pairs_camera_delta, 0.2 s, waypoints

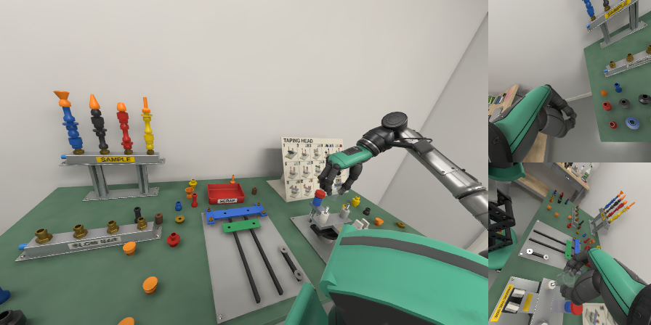R 265 81 477, -13 92 38, -99 -10 -10, 25, tips 15 26 124, 24 66 126, 6 65 124, -10 43 56, -22 42 51. L -508 129 85, -13 91 39, 64 38 -67, 0, tips 12 -38 123, 19 -48 125, 6 -44 68, -10 -41 60, -22 -40 55. Base. Head -50 17. Camera 432, 13 -91 -40

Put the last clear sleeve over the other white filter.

R: position x=-1 y=+12 z=+6 rotation rx=+0.6 ry=-1.0 rz=-0.4 grip=-15 thumb thumb_x=+1 thumb_y=+11 thumb_z=-2 index index_x=-1 index_y=-6 index_z=-1 middle middle_x=+0 middle_y=-4 middle_z=-1 ring ring_x=+0 ring_y=+0 ring_z=+0 little little_x=+0 little_y=+0 little_z=+0 | L: position x=+0 y=+0 z=+0 grip=+1 thumb thumb_x=+1 thumb_y=-2 thumb_z=-1 index index_x=+0 index_y=-3 index_z=+0 middle middle_x=+0 middle_y=+0 middle_z=-1 ring ring_x=+0 ring_y=+0 ring_z=+0 little little_x=+0 little_y=+0 little_z=+0 | base forward=+0 left=+0 turn_left=+0.0 | head pan=+0.1 tilt=+0.0
